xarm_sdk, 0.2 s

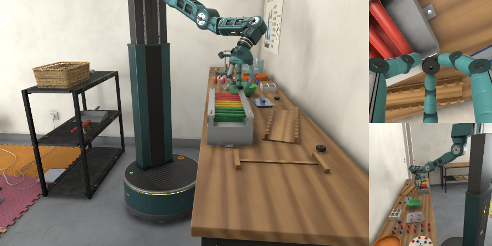R 623 43 116, 0 1 -100, 11 99 1, 29, tips 0 -23 152, 19 11 151, -21 12 152. Base. Camera 1456 -783 355, -79 52 -33, 55 83 -1
arm.set_servo_cartesian([622.5, 43.4, 115.6, 179.6, -0.1, 173.6])
arm.set_gripper_position(169)
arm.move_thumb(0.0, -23.3, 151.7)
arm.move_index(18.7, 10.8, 151.3)
arm.move_middle(-20.9, 12.0, 152.0)
base.move(0.0, 0.0, 0.0)

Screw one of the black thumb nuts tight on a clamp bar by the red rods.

arm.set_servo_cartesian([622.6, 43.8, 115.5, 179.6, -0.1, 173.6])
arm.set_gripper_position(217)
arm.move_thumb(0.0, -26.4, 152.7)
arm.move_index(23.8, 14.3, 151.4)
arm.move_middle(-23.8, 13.4, 152.6)
